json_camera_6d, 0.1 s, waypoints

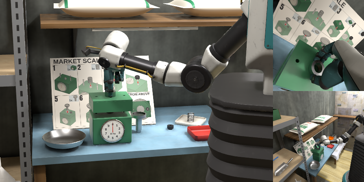R -98 3 1682, -1 97 25, -13 -25 96, 30, tips 15 22 124, 24 66 125, 6 68 125, -10 41 60, -21 40 55. Base. Camera 620, 1 -97 -26
{"arm": {"position": [-0.098, 0.003, 1.682], "rotation": [-0.991, 0.026, -0.128, -0.130, -0.254, 0.958], "gripper": 0.030, "thumb": [0.015, 0.022, 0.124], "index": [0.024, 0.066, 0.125], "middle": [0.006, 0.068, 0.125], "ring": [-0.010, 0.041, 0.060], "little": [-0.021, 0.040, 0.055]}, "base": [0.000, 0.000, 0.000]}

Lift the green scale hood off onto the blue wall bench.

{"arm": {"position": [-0.098, -0.017, 1.676], "rotation": [-0.992, 0.026, -0.125, -0.127, -0.259, 0.958], "gripper": 0.016, "thumb": [0.018, 0.054, 0.113], "index": [0.022, 0.050, 0.120], "middle": [0.006, 0.052, 0.119], "ring": [-0.010, 0.041, 0.058], "little": [-0.021, 0.040, 0.053]}, "base": [0.000, 0.000, 0.000]}
